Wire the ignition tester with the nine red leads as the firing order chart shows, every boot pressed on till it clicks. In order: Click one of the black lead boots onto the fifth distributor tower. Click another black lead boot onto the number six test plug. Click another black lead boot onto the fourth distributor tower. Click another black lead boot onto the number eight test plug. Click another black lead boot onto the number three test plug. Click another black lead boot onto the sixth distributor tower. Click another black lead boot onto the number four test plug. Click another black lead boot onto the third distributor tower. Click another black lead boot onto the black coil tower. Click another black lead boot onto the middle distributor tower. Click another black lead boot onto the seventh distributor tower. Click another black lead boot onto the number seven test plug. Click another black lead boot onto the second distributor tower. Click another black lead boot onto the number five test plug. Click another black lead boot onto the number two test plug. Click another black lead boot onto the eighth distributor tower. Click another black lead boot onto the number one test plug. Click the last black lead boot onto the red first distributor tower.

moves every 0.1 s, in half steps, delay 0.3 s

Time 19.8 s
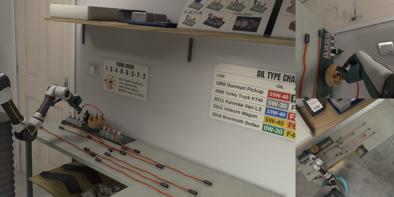C515 R398660766559576527474486596003t517534624i516559625m506545563r490543555l478542551e337674686

R555504558499488473500
R569508567500492484500t500517494i503483493
R572510564t501520492i504480491
R569512553t501524490i504477489
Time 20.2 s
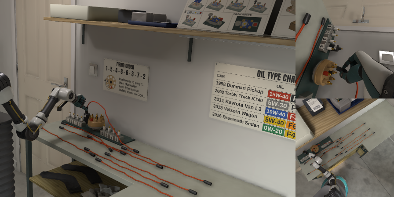C515 R407659773573560534460497592003t516534624i516559625m506545563r490543555l478542551e339672687

R553510536t502527488i505474487
R536508520t502530486i503472485
R518504509t505533484i503469483
R509500504t505527488i504476488m500500499
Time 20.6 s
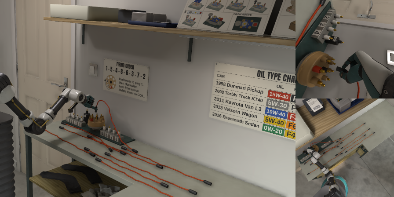C515 R421662786575555536457500590003t516534624i518558625m506545563r490543555l478542551e347665695

R503498503t504519493i502483493l500501499
Rt504515495i501487495
hold
R496496499
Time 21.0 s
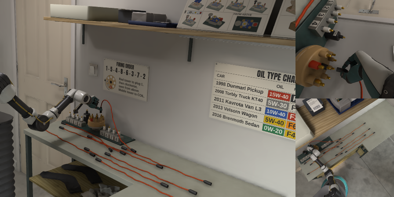C515 R427664789576555536457500590002t514535624i517558624m506545563r490543555l478542551e351662697

hold
hold
R498502500496500493500
R499506498495500488500
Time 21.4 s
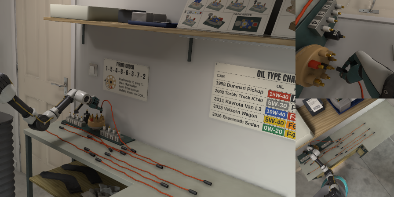C515 R428664789576555536457499590003t516533624i516558625m506545562r490543555l478543550e351662698

R499512496497502489500
R499514496503502497500
R500514494508500502500
R501510494511500505500
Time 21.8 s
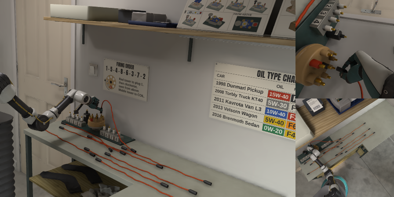C515 R428665789578552535457503590003t516533624i516558625m506545562r490543555l478543550e350662698

Rt502520493i503484494m500500501l500499501
R499508498t503523491i504480492
Rt504526489i505477490
R499506498t505528487i504473487
